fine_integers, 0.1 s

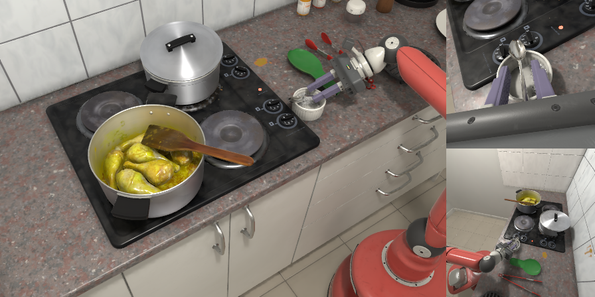R 467 -165 968, 77 36 -53, 43 -90 1, 31. Camera 516 722 1785, 14 -61 -78, -97 -23 0
46707,-16509,96750,-25122,-5744,-14054,3141

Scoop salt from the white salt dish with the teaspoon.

46335,-16743,97993,-25102,-7668,-14551,3141
